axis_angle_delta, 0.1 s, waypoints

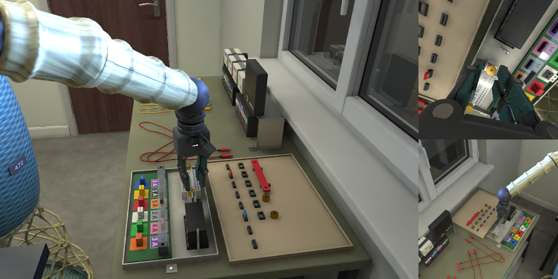R 638 77 83, 0 1 -100, -87 -49 -1, 28. Base. Camera 804 -604 620, -15 84 -51, 98 18 0

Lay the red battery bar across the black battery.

position: 4.4 3.5 2.0; rotation: 0.00 0.01 1.00 43.4; gripper: 3.4
base: 0.1 0.0 0.0
